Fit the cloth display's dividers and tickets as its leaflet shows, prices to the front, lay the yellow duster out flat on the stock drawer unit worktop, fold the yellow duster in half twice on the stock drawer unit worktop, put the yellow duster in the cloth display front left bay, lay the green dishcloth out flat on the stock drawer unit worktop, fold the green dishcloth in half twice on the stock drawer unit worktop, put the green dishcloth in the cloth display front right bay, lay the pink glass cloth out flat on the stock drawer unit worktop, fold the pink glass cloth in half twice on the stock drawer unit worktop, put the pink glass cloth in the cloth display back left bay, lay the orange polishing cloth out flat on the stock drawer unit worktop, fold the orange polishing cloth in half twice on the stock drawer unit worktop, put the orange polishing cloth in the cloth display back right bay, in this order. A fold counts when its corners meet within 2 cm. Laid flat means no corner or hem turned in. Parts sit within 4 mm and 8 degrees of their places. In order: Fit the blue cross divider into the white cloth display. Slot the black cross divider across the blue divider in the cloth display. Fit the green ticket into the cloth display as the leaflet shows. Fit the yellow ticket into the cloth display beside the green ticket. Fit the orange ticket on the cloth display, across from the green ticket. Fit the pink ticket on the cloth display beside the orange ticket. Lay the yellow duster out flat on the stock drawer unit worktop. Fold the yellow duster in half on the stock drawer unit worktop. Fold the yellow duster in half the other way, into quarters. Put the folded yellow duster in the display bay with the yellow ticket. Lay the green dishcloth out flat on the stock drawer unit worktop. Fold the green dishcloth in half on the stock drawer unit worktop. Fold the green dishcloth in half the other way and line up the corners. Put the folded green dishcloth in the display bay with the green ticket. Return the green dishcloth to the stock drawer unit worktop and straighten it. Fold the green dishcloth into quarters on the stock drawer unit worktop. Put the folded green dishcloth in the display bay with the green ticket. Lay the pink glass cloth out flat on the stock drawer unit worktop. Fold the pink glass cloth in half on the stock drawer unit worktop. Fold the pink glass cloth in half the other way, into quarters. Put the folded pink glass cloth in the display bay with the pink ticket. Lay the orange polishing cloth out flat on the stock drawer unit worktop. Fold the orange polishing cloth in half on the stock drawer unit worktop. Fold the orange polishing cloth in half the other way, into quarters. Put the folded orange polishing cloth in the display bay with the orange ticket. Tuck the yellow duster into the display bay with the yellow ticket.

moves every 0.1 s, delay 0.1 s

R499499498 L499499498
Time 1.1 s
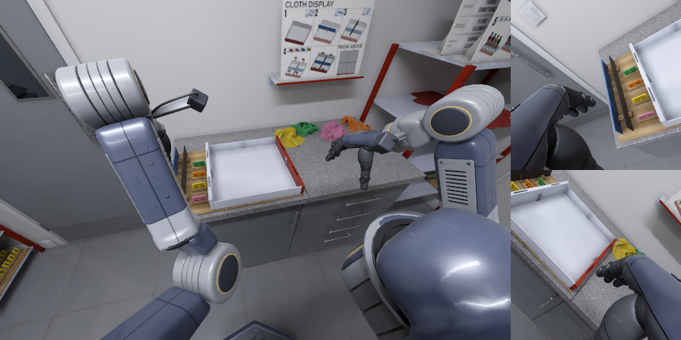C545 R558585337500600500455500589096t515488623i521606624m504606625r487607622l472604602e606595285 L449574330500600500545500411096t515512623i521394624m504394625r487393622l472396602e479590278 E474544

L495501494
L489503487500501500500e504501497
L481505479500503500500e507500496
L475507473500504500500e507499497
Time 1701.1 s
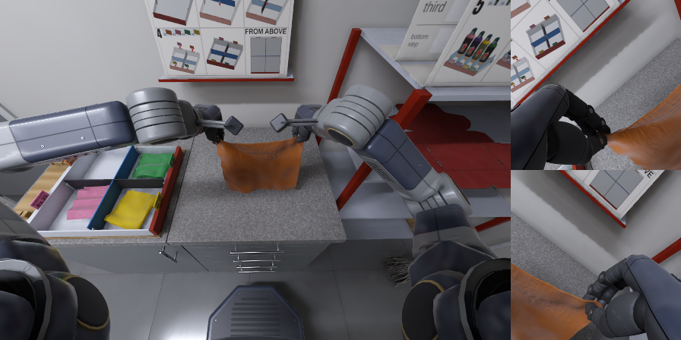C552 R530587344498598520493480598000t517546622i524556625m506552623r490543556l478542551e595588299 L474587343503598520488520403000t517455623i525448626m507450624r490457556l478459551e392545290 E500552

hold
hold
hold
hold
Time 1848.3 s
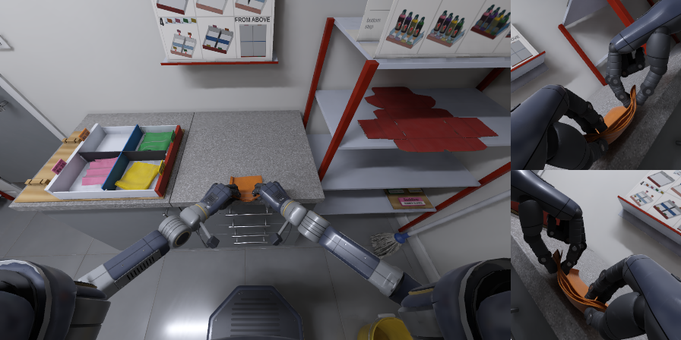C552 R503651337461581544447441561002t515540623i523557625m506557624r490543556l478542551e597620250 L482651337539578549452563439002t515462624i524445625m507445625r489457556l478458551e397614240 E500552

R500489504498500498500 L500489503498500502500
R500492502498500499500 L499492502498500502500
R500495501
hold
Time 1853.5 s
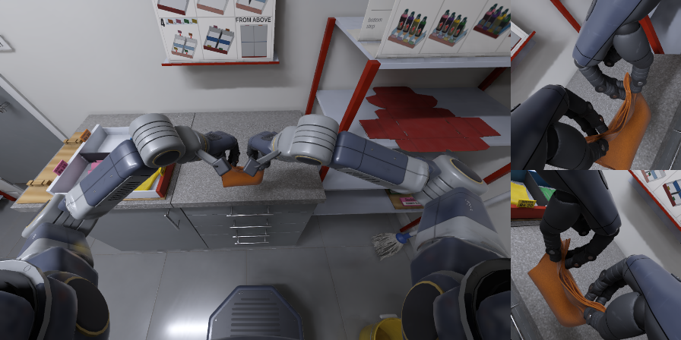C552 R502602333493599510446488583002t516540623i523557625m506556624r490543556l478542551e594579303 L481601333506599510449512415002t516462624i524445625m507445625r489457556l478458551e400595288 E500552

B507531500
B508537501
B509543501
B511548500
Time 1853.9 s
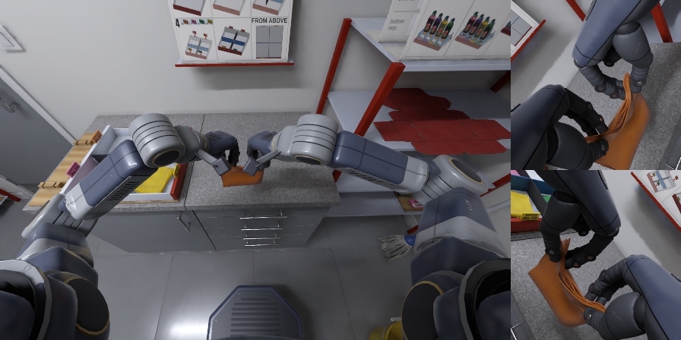C552 R502602333493599510446488583002t516540623i523557625m506556624r490543556l478542551e594579303 L482601333506599510449512415002t516462624i524445625m507445625r489457556l478458551e400595288 E500552

B512552500
B512556500
B513560501
B514564501
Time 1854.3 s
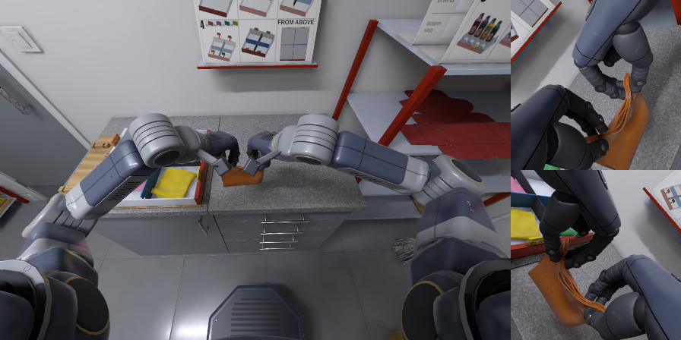C552 R502602333493599510446488583002t516540623i523557625m506556624r490543556l478542551e594579303 L482601333506599510449512415002t516462624i524445625m507445625r489457556l478458551e400595288 E500552

B515566501
B515567500
B515568500
B515568501
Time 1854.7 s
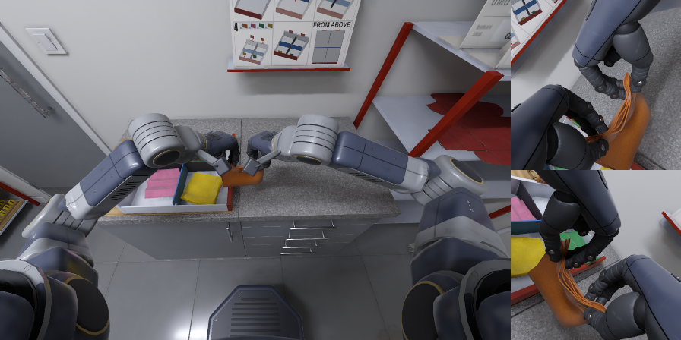C552 R502602333494599510446488583002t516540623i523557625m506556624r490543556l478542551e599579302 L482601333507599510449512415002t516462624i524445625m507445625r489457556l478458551e404595287 E500552

B515568501
B514567501
B514565500
B514562500
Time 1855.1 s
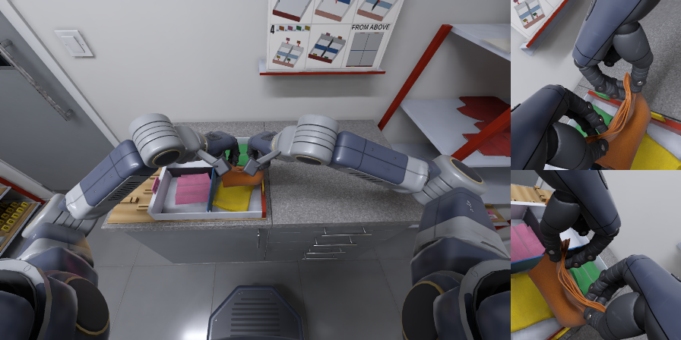C552 R502602333494599510446488583002t516540623i523557625m506556624r490543556l478542551e598579302 L482601333507599510449512415002t516462624i524445625m507445625r489457556l478458551e404595287 E500552

B513559500
B512555501
B511551501
B510546500
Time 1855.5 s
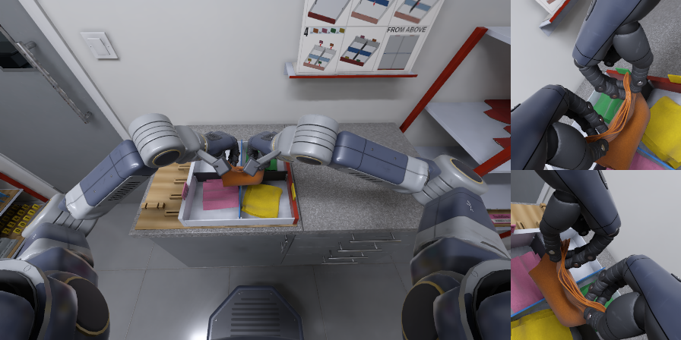C552 R503602333494599510446488583002t516540623i523557625m506556624r490543556l478542551e595579303 L482601333507599510449512415002t516462624i524445625m507445625r489457556l478458551e401595288 E500552

B509541500
B508535500
B507529500
B505522500
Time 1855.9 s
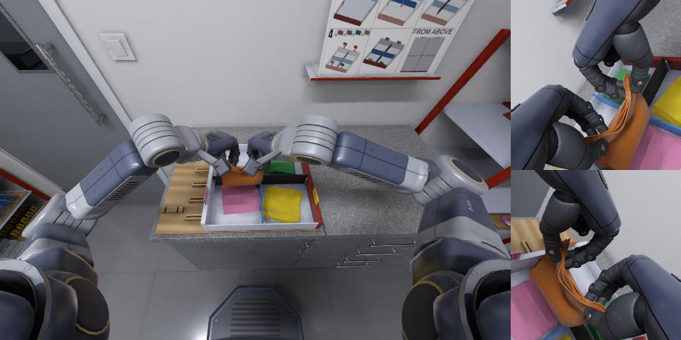C552 R503602333494599510446489583002t516540623i523557625m506556624r490543556l478542551e596579303 L482601333507599510449512415002t516462624i524445625m507445625r489457556l478458551e401595288 E500552

B503515501
B502509500
hold
hold
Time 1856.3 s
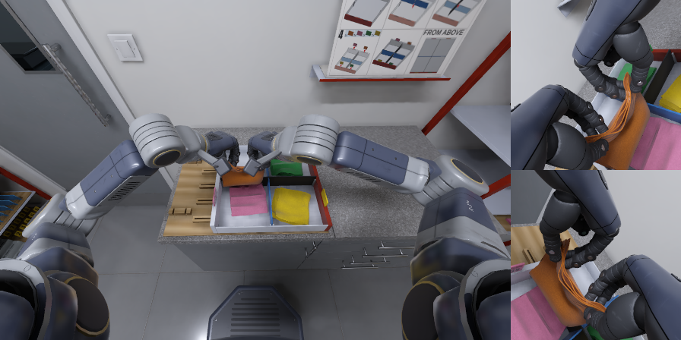C552 R503602333494599510446488583002t516540623i523557625m506556624r490543556l478542551e595579303 L482601333507599510449512415002t516462624i524445625m507445625r489457556l478458551e401595288 E500552

hold
hold
hold
hold
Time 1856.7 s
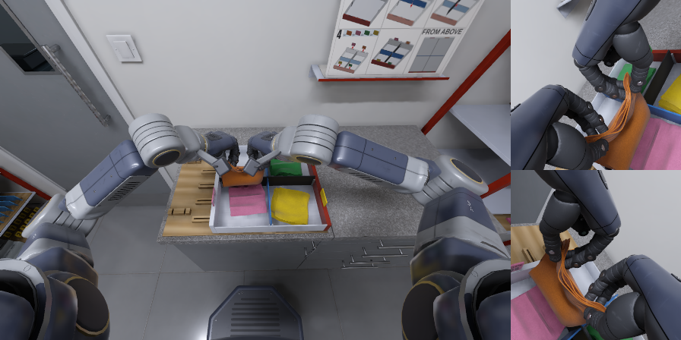C552 R502602333494599510446488583002t516540623i523557625m506556624r490543556l478542551e594579303 L482601333506599510449512415002t516462624i524445625m507445625r489457556l478458551e400595288 E500552

R500499499500500500500 L500499499500500500500
hold
hold
hold
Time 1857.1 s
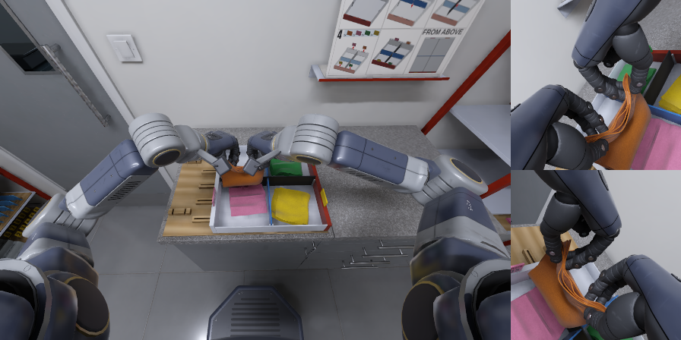C552 R502601333493599510446488583002t516540623i523557625m506556624r490543556l478542551e594579303 L482601333507599510449512415002t516462624i524445625m507445625r489457556l478458551e401595288 E500552

hold
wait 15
R500504500 L499504499
R499509501 L498508500
R498513502 L497512501
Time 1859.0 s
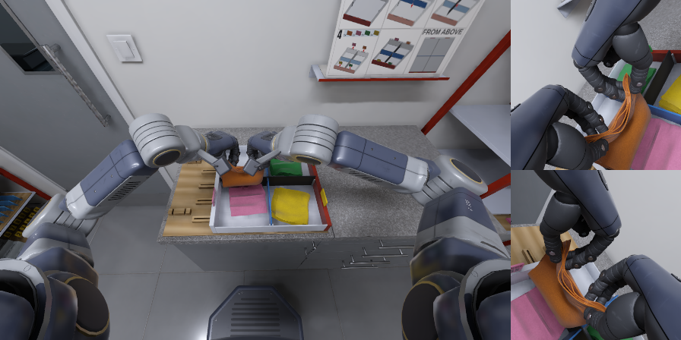C552 R502602333493599510446488583002t516540623i523557625m506556624r490543556l478542551e594580303 L482602333507599510449512415002t516462624i524445625m507445625r489457556l478458551e400595288 E500552

R498515503501501500500 L497515503501501500500
R498516503 L497516503
R498517503 L497516504
R499516505 L497516505
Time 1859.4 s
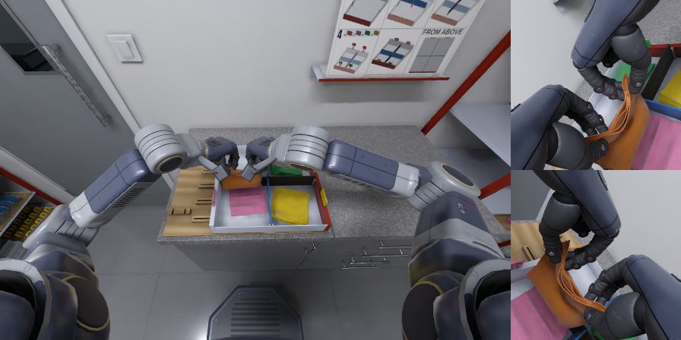C552 R501609335493599510447488584002t516540623i523557625m506556624r490543556l478542551e594585301 L481609335507599510448512415002t516462624i524445625m507445625r489457556l478458551e400601282 E500552

R500515507501501500500e501506496 L499515507
R501515509e502505496 L499513509501500500500
R501514510 L499513510
R501513511501500501500 L500512511502500500500
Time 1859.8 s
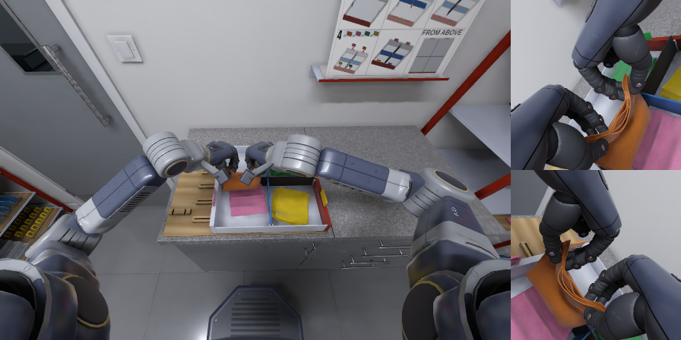C552 R500616339493599511447487584002t516540623i523557625m506556624r490543556l478542551e594588300 L480615339507599511448513416002t516462624i524445625m507445625r489457556l478458551e401604279 E500552

R501512512 L500511511
R501510513 L500510512e500501500
R501510513501500500500 L500510513501500499500e501500502
R501510514 L500509514
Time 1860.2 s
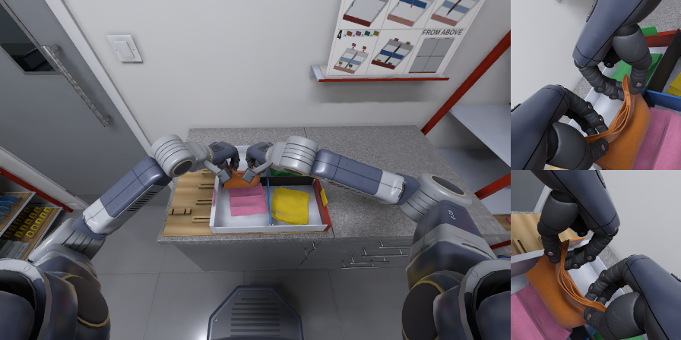C552 R500620345492599512448486584002t516540623i523557625m506556624r490543556l478542551e594590299 L480620344507599512448514416002t516462624i524445625m507445625r489457556l478458551e401605279 E500552

R501509514501500501500 L500509514
R501508514502500501500 L500508514501500500500
R501508514e498500501 L500508514502500500500
R500508515e498498502 L500507514
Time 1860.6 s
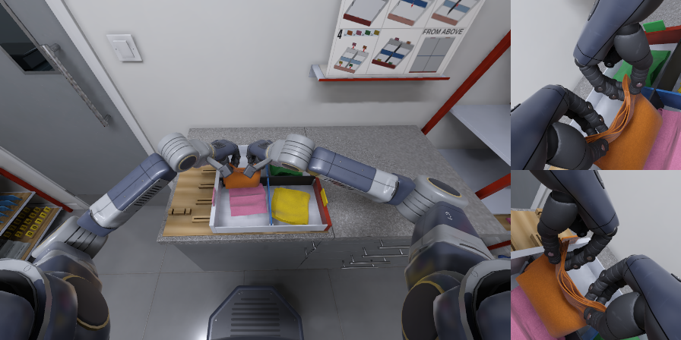C552 R500624351492599513448484584002t516540623i523557625m506556624r490543556l478542551e593591299 L480624351508599513448515416002t516462624i524445625m507445625r489457556l478458551e403605279 E500552

R501508515 L500508514501500499500
R501508515501500501500 L500508514501500499500
R500508514 L500507514
R500508514 L500507514
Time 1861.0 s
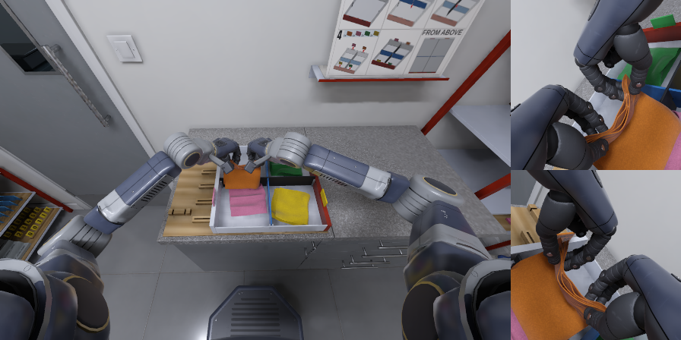C552 R500628358491599514448483584002t516540623i523557625m506557624r490543556l478542551e591592299 L480628357509599514448517416001t515462624i524445625m507445625r489457556l478458551e404606281 E500552

R501509514 L500508514
R501509513 L500509514
R500509513501500500500 L500509513
R500509513 L500509513
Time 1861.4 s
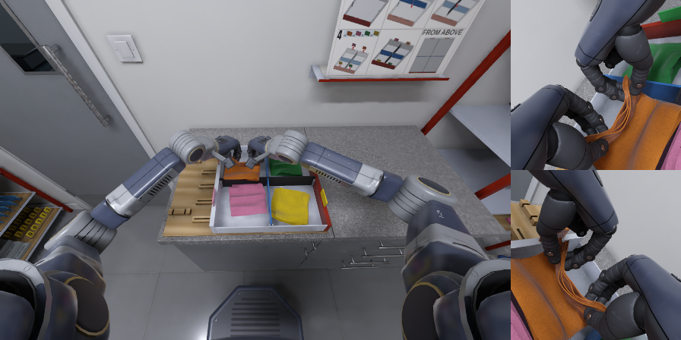C552 R500632364491599514448483584002t516540623i523557625m506556624r490543556l478542551e589592300 L480632364509599514448517416001t515462624i524445625m507445625r489457556l478458551e406605283 E500552

R501509513 L500509513
R501509512e495498505 L500509513
R500509511 L500509512
R501507509 L500507509501500500500e502497505
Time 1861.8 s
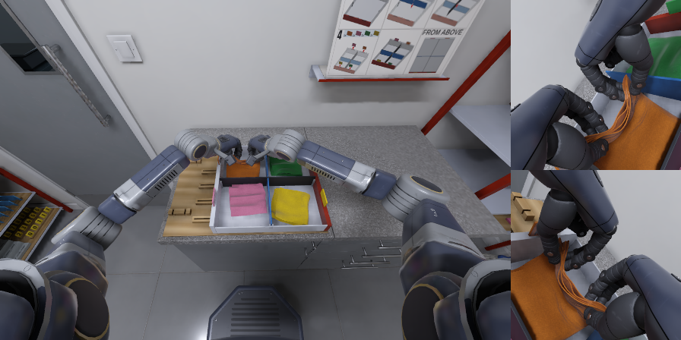C552 R500636371491598515448483583002t516540623i523557625m506556624r490543556l478542551e587592302 L480636370509599514448517416001t515462624i524445625m507445625r489457556l478458551e408605286 E500552

R501505505 L499505505
L499502502
R500500499 L500500499
hold
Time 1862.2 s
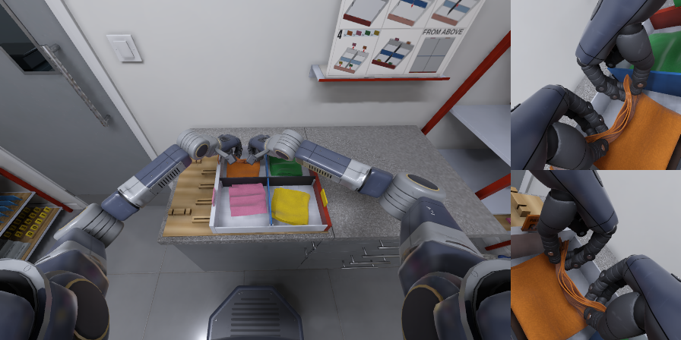C552 R500639373491598515448483583002t516540623i523557625m506556624r490543556l478542551e586592302 L480638373509598515448517416001t515462624i524445625m507445625r489457556l478458551e409604287 E500552

hold
hold
R501501501 L500501501
R501503503499500499500 L501504503499500500500
R501506505 L501506505499500501500
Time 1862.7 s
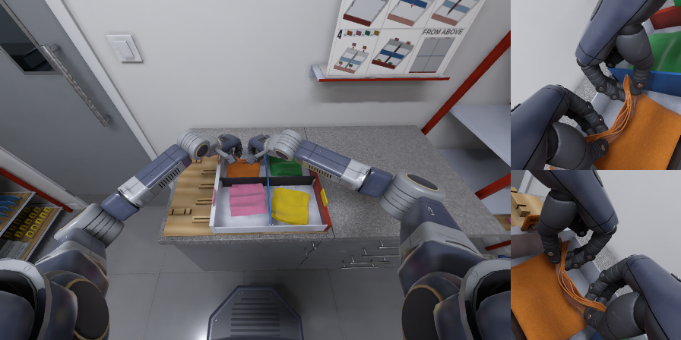C552 R500639374491599515448483584002t516540623i523557625m506556624r490543556l478542551e585592303 L480639373509598515448517416001t515462624i524445625m507445625r489457556l478458551e409604287 E500552

R501507507499500499500 L500506507499500501500
R501507508499500499500 L500507508499500501500
R501507508499500499500 L501507507499500501500
R501507507498500499500 L501507507498500501500
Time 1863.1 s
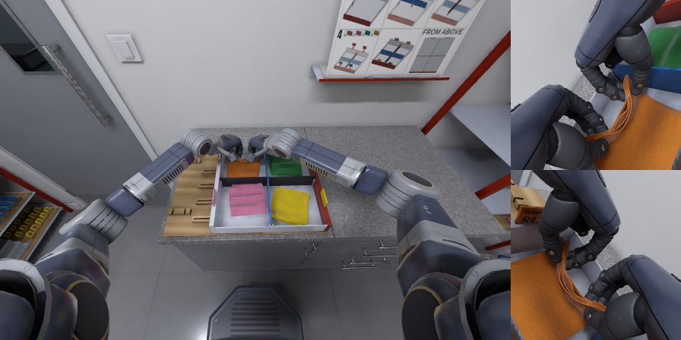C552 R500642377492599513447485584002t516540623i523557625m506556624r490543556l478542551e583592304 L480642376508599512448515416001t515462624i524445625m507445625r489457556l478458551e411603290 E500552

R501507507498500499500 L501508507498500502500
R501507507499500499500 L500508508
R502508507499500499500 L500508507499500501500
R501508507498500499500 L500508507498500502500
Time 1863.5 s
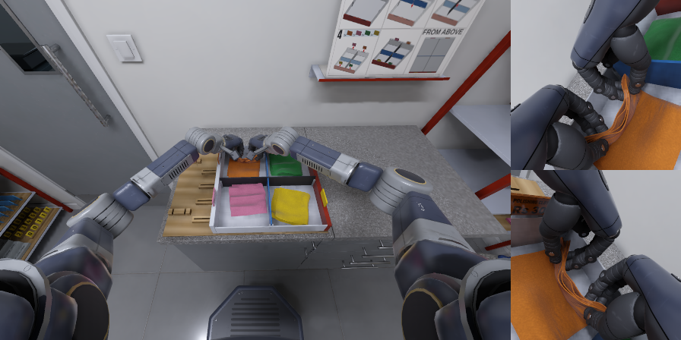C552 R501646380494599510447488584002t516540623i523557625m506557624r490543556l478542551e580591306 L480646380506599510448512415001t516462624i524445625m507445625r489457556l478458551e414602293 E500552

R501507507497500498500 L500507506497500502500
R501506505 L499506505i498509497
R501505503499500499500 L499505503499500501500
hold
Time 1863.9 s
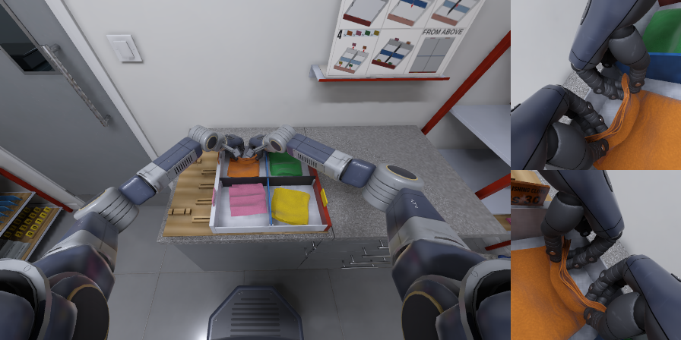C552 R501649383496600506447492584002t516540623i523557625m506557625r490543556l478542551e576591307 L480649383505600506448508415002t516462624i524445625m507445625r489457556l478458551e417601296 E500552

Lm499509496
Rm499492497 Lt501483494
hold
Rm500493497
Rt500509496i499494498m500496497r500499502l501500501 Lt501488496i499506498m499506497r500501502l500501501
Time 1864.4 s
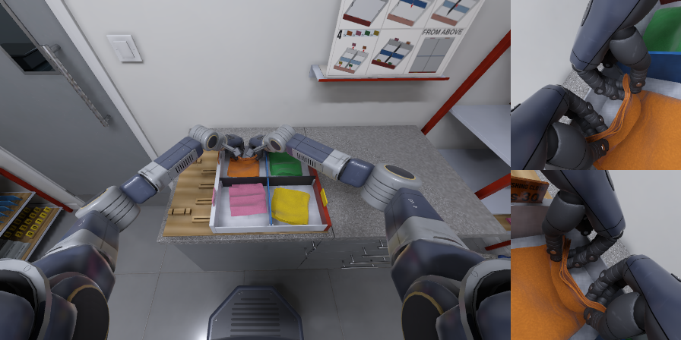C552 R501649384496600506447493584002t516540623i523557625m506556625r490543556l478542551e576591307 L480649384504600506448508415002t516462624i524445625m507445625r489457556l478458551e417601296 E500552

Rt499499499i500501500m500502499r500498506l501498505 Lt500497499i500500499m500500499r501502506l501501503
R501500498t499489501i500508501m500508500r500497507l501498506 L499501497t499509500i500491500m500490500r501503507l501502507
R500499497t499491502i500506501m500506501r500499507l501498507 L499500496t499504500i500496500m500495499r500501507l500501504
R499498497t499486501i500511500m500510501 L501499496t499513500i500488500m500488500
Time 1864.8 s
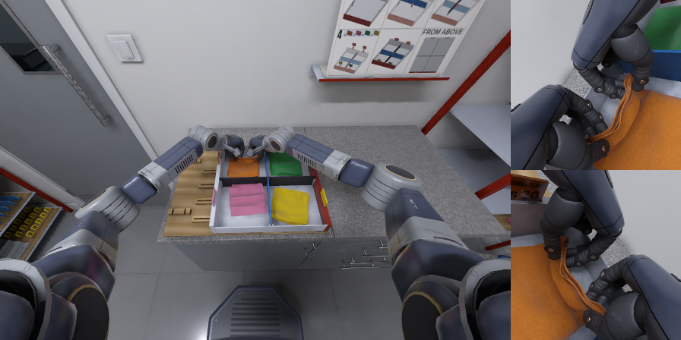C552 R501650383496600506447493584015t515532624i523563625m506562625r490540563l479540557e576591307 L480649383504600506448507415012t516466624i524439625m506439625r490460563l479460556e416601296 E500552

R499497498t500492501i500506500r500500502 L501497498t499512500i500492500m500493500r500499503l500500502
R500494499t500496500m500504500r500500502l500500501 L501495499t499512500i500494500r500500502
R500492500r500500501e499493504 L501493501t500503500
R500490502 L501491502t500498500l500500501
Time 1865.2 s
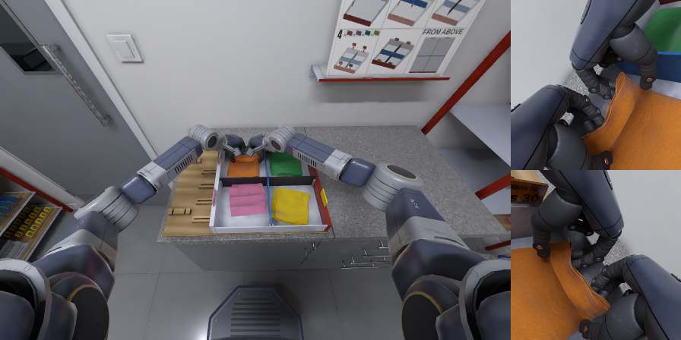C552 R501648383496600506447493584028t515525625i523569625m506568625r490540566l479539559e577589308 L480647383504600506448507415032t515478624i524432625m506432625r490460566l478460558e416600296 E500552

R500489503 L500489502
R500487503 L500487502
R500484502 L500484502l501501501e499489507
R500481500 L501481501
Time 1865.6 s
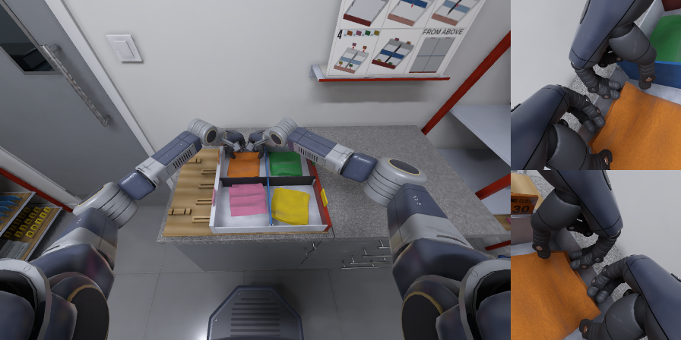C552 R501642385496600506447493584028t515525624i523569625m506568625r490540566l479539559e577587309 L480642384504600506448507415029t515475624i524432625m506432625r490460566l478461559e416597298 E500552

R500480498 L500481499
R502482496501499500500 L499484496501501500500
R503485494502497501500 L497486494502502499500
R505484492503495502500 L495484492502503498500
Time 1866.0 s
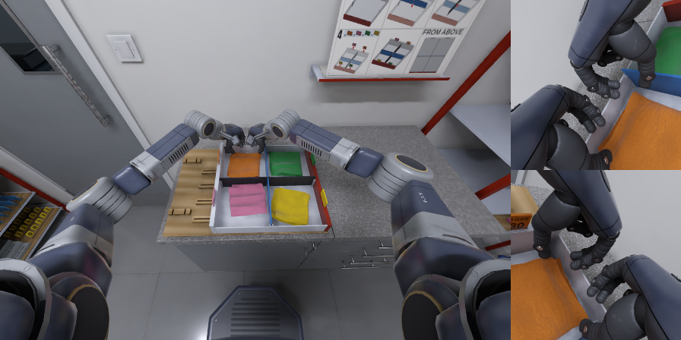C552 R501635384496600508445491583028t515525624i523569625m506568625r490540566l479539559e580584309 L480635384505600508446509416029t515475624i524432625m506432625r490460566l479461560e414595298 E500552

R505481489503493503500 L493481491503504498500
R506481486502492502500e517495494 L493481489503505498500
R506484483502492501500e516495494 L493483487502505498500
R506488480501491501500e515499492 L491485486502506498500
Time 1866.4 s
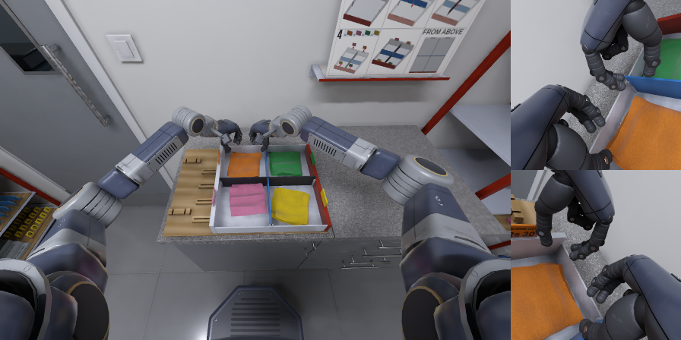C552 R504627379492599511436486576028t515525624i523569625m506568625r490540566l479539559e587583306 L477627379508599511441514420028t515475624i524432625m506432625r490460566l479461560e408595294 E500552

R505492478500489501500e514501491 L489486485502507499500
R506492478500489500500 L489487484501507499500
R506492478499490500500 L489488484501507499500
R505493482499492500500 L492491487500506499500
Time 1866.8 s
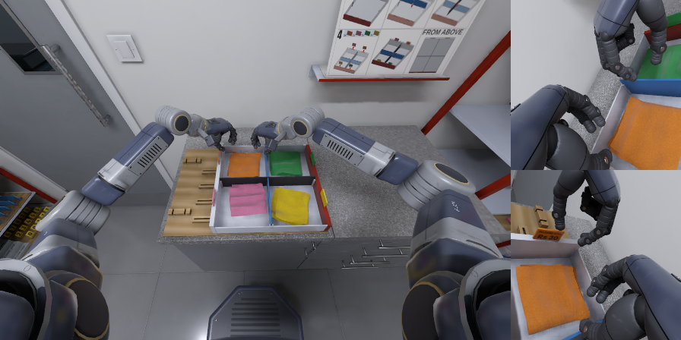C552 R506624370489599510425486565028t515525624i523569625m506568625r490540566l479539559e594583302 L472622373511599513433517427028t515475624i524432625m506432625r490460566l479461560e403596289 E500552

R503496488500494500500 L495493491500504499500
R501498494 L498496495500502500500
L499499498
hold
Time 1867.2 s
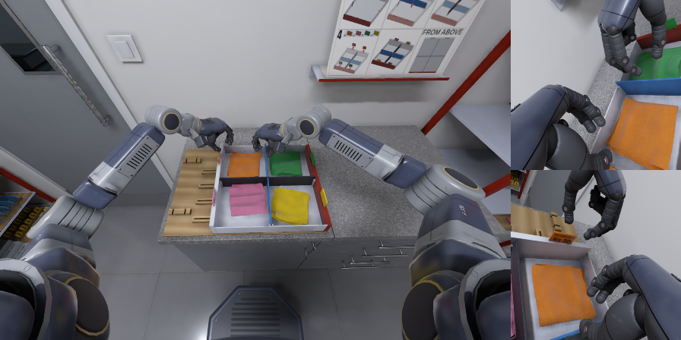C552 R507623367489599509422486561028t515525624i523569625m506568625r490540566l479539559e596584300 L471620371512598513431518430028t515475624i524432625m506432625r490460566l479461560e402596287 E500552

hold
R506497496500502500500t500497500i500503500m500503500 L502498493t500503500i500497500m500497500e497497500
R512495492500504500500t500496500i500504500m500504500 L505496487t500505500i500495500m500495500
R517493489500506500500t500492500i500508500m500508500 L507495481499500501500t500508500i500492500m500492500
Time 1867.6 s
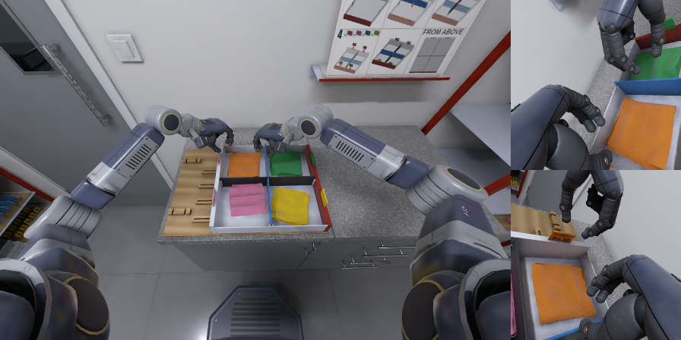C552 R510622365489599509424486563033t515523624i523571625m506571625r490540566l479539559e598583298 L472619368512598512431517430034t515478624i524429625m507429625r490460566l479461560e400596286 E500552

R520492487500507500500t500497500i500503500m500503500e516496488 L508494477t500504500i500496500m500496500
R521492487500508500500t500490500i500509500m500510500 L508494475499500501500t500509500i500491500m500491500
R521492487500508500500t500497500i500502500m500503500 L508494475499500501500t500504500i500497500m500497500
R521493486499508500500t500490500i500510500m500510500 L508495475498500502500t500511500i500490500m500490500
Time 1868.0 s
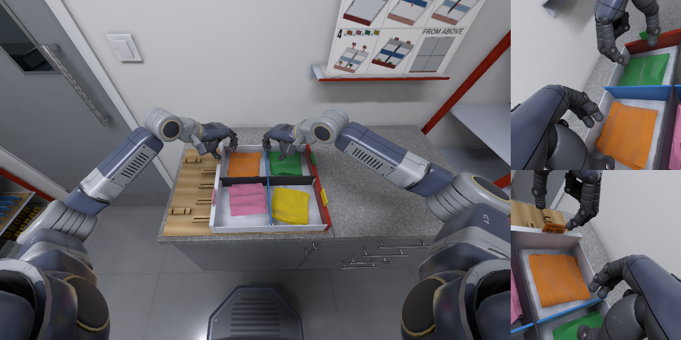C552 R518618361490599511432485572049t515515625i524579625m506579625r490540566l479539559e605582292 L475617359511599511431515430051t515486624i524420625m507420625r490460566l479461560e399597284 E500552

R520495486500508500500t500497500i500502500m500502500 L509496475t500503500i500497500m500497500
R519497485500509500500t500490500i500510500m500510500 L508497475499499501500t500510500i500490500m500490500e497500495
R519497484500509500500t500497500i500502500m500502500 L508498474499498501500t500502500i500497500m500497500e497501495
R519497485500509499500t500490500i500510500m500510500 L508498474499498501500t500510500i500490500m500490500e499502496
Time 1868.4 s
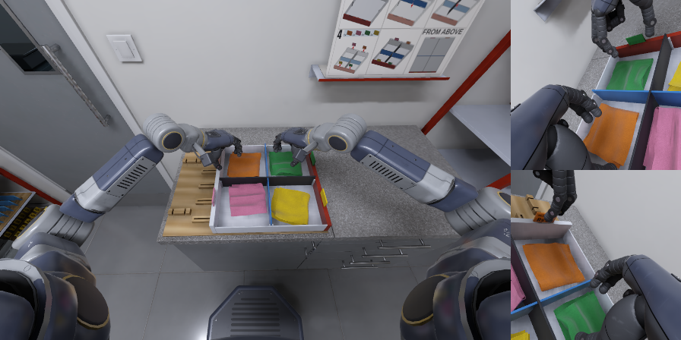C552 R527617354491599512442485580065t515507625i524587626m506587625r490540566l479539559e611584284 L479616348509599509432513428067t514494624i524412626m507412625r490460566l479461560e397597282 E500552

R519497485499509499500t500496500i500504500m500504500 L508498474t501503500i500497500m500497500e500503497
R519497486499509500500t500489500i500511500m500511500 L508498475499498500500t501511500i500490500m500490500e500503498
R518497486500509500500t500495500i500504500m500504500 L507498476499498501500t500504500i500497500m500497500
R514497488500507500500t500489499i500511499m500511500 L506498480499499501500t500510499i500490499m500489500
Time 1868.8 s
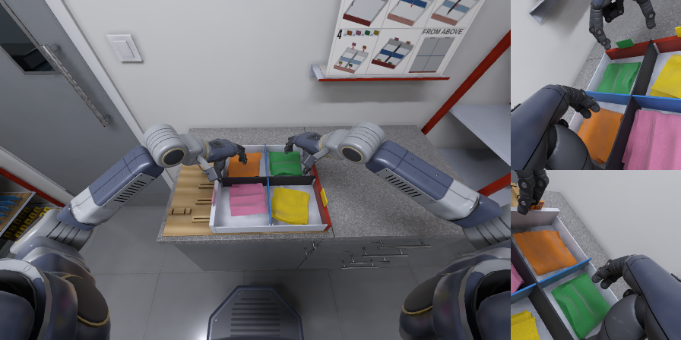C552 R535616350493599512452486587082t515499625i524596626m506595626r490540566l479539559e615584279 L482615338508599509433512426083t515502624i524404626m507405626r490460566l479461560e397598281 E500552

R509498492500505500500e504498492 L504499486t500507499
R504499496 L502500493
R501499498
hold
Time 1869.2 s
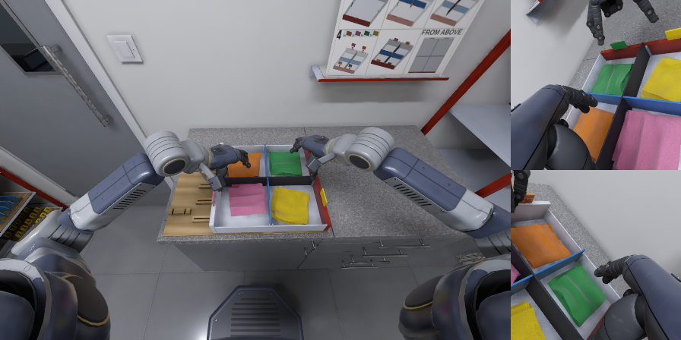C552 R538615347494599513458486590096t514490624i524604625m506604626r490540566l479539559e617585274 L483615334507599508434511426096t515510623i524396625m507396626r490460566l479461560e397599280 E500552

hold
hold
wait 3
L499500498
hold
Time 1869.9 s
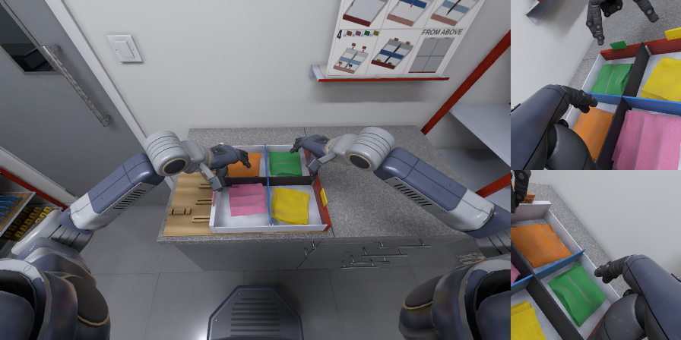C552 R538615347494599513458486589096t514490624i524604625m506604626r490540566l479539559e617585274 L483615334507599508434511426096t515510623i524396625m507396626r490460566l479461560e397599280 E500552

hold
hold
R499501498501497499500t501504501i500499500
R498503498502494498500t501509502i500496501m500497500r500500499l500500499
R497504497502491498500t500505501i500495501m500496500r500500501l500500501
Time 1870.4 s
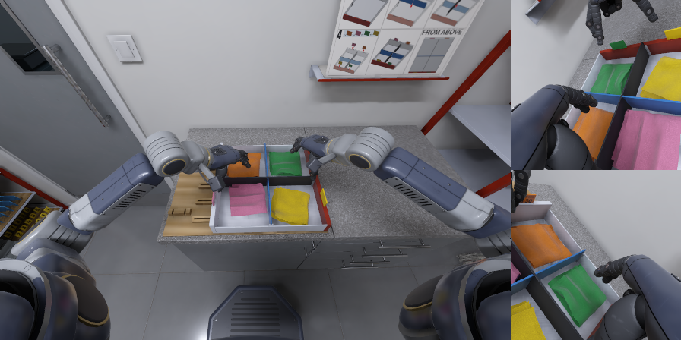C552 R538616347494599514455485588096t515492624i524603625m506604626r490540566l479539559e617585273 L483615334507599508434511426096t515510623i524396625m507396626r490460566l479461560e397599280 E500552

R496505497502488497500t500504500i500494500m500492500r500500501l500500501
R495506496503487497500m500496500
R495506496504487497500t500505499i500494499m500493499
R496506496503487497500t500499500i500501500m500499500r500500499l500500499
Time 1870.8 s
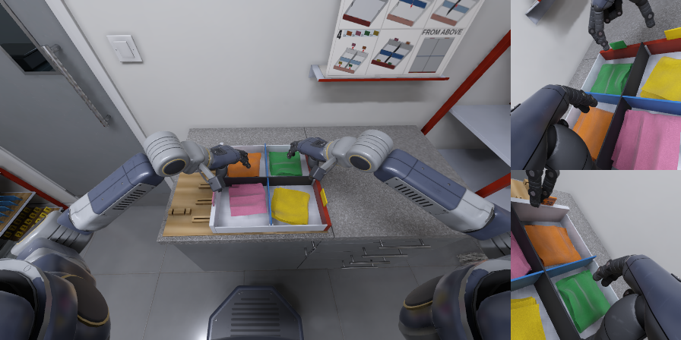C552 R536618346496598517439484578083t515498625i524596625m506597626r490540567l479539560e618584272 L483615334507599508434511426096t515510623i524396625m507396626r490460566l479461560e397599280 E500552

R496506496503487498500t500506501i500497501m500496500r500500498l500500498 L500499499
R496505497503487498500t500506500i500492500m500493500r500500499l500500499
R495506497503487497500t500509499i500489500m500488500e502494502
R495506497503487497500t500507499i500491499m500488500r500500501l500500501
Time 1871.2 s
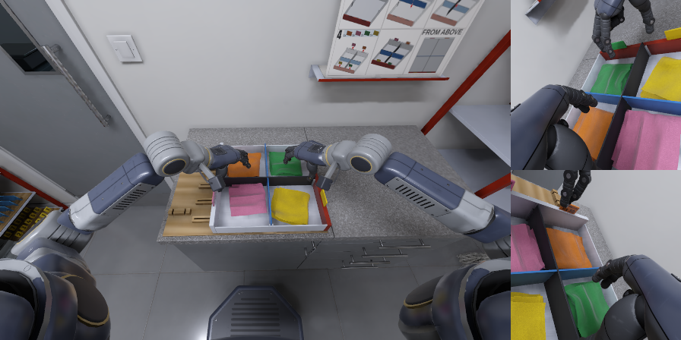C552 R535621345496598520426484565073t515503625i524592626m506592625r490540565l479539559e618584271 L483615334507599508434511426096t515510623i524396625m507396626r490460566l479461560e397599280 E500552

R495506497504487497500t500509500i500489500m500489500
R494508496505487498500t500509500i500495500m500495500
R494511497506487499500i500495500m500495500
R495511498506488499500t500503500i500495500m500495500
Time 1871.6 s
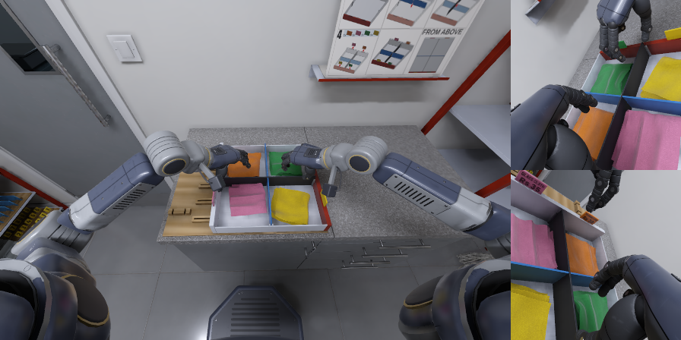C552 R533624344496597525414484548050t515514625i524579625m506578625r490540566l478539560e619583272 L483615334507599508434511426096t515510623i524396625m507396626r490460566l479461560e397599280 E500552

R495511497506488498500t500503500m500495500
R494511497507488498500t500504500i500495500m500495500
R494511498507488499500t500504500i500495500m500495500
R494511498507488499500t500504500i500495500m500495500e498506500
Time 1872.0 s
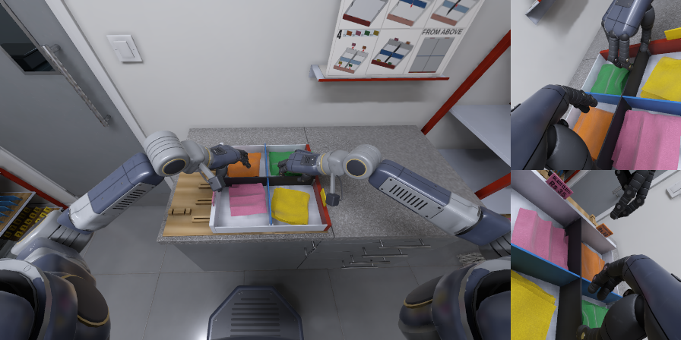C552 R530630344492593535406482527038t515519625i524573625m506572625r490540566l478539560e618587271 L483615334507599508434511426096t515510623i524396625m507396626r490460566l479461560e397599280 E500552

R495511497507488499500t500505500i500495500m500495500
R495511497506488498500t500505500i500495500m500495500
R494512498506488498500t500505500i500495500m500495500
R494513499505490499500t500505500i500496500
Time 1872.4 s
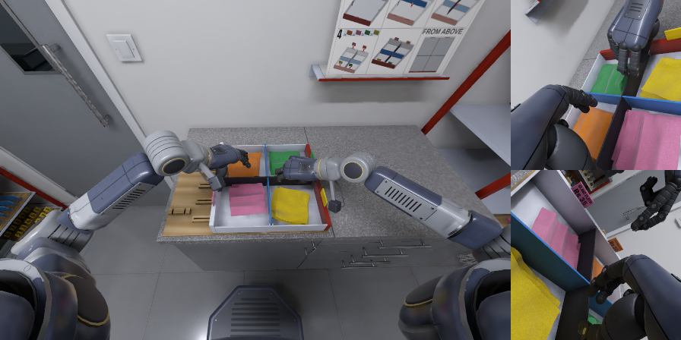C552 R527634344487590542402482508026t515525625i524566625m506565625r490540566l478539560e616590270 L483615334507599508434511426096t515510623i524396625m507396626r490460566l479461560e397599280 E500552

R495515499504493500500t500505500i500497500
R496517499503495500500t500502500
R497518500503496500500t500506498i500496499m500496499r500500499l501500499
R497517500502496500500t500503499i500498499m500499499r500501500l501500500
